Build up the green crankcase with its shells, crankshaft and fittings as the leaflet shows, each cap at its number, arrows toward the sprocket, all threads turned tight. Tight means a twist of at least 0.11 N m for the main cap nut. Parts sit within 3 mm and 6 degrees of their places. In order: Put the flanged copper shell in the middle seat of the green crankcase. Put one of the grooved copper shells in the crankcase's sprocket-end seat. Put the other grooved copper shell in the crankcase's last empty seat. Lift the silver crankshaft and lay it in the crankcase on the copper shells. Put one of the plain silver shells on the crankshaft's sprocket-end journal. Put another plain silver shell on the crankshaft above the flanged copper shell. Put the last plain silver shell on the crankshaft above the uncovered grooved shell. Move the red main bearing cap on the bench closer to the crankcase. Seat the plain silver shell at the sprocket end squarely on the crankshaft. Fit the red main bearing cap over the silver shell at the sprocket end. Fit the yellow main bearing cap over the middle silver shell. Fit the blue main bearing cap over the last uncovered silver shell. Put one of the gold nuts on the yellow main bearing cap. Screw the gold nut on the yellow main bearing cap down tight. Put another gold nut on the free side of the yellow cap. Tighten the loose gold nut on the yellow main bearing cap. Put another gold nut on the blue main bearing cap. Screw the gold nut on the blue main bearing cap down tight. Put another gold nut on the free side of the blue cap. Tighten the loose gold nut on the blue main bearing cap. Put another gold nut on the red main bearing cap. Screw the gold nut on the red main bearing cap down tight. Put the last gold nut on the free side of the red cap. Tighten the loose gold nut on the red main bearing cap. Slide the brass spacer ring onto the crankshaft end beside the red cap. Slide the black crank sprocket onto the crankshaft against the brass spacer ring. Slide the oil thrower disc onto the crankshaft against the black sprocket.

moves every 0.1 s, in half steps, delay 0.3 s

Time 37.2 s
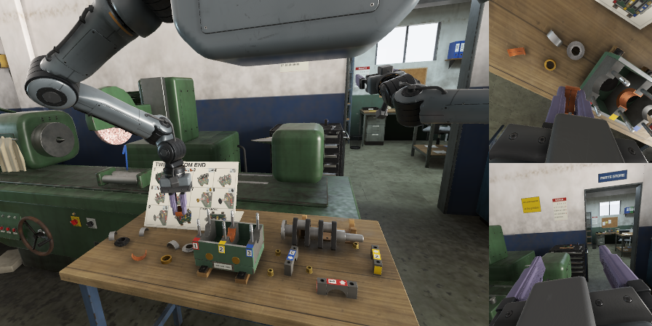C516 R606491473516479596598489481094e634509342 L441593446500600500600500501020e388486404

L540514501500520500500
L516526500498508500500
L502536498500502500500
L500542500
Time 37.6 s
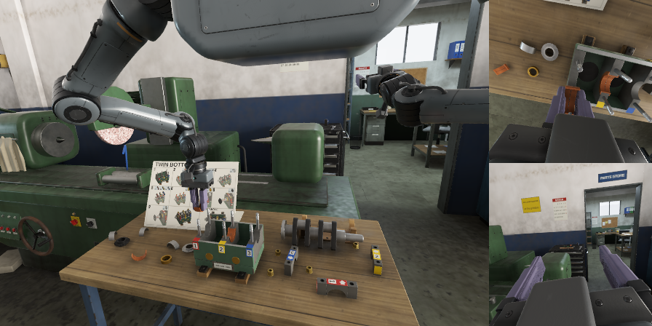C516 R606490473516479596598489481094e634509342 L457591447500600501596501473020e396497408

L500542498
L500534500
L500518500
hold
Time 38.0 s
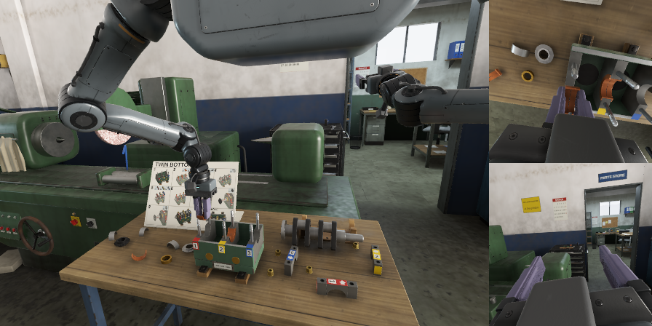C516 R606491473516479596598489482094e634509342 L458600446499600500596501471020e399501408

hold
L498514502
L497530504498500498500
L502538502
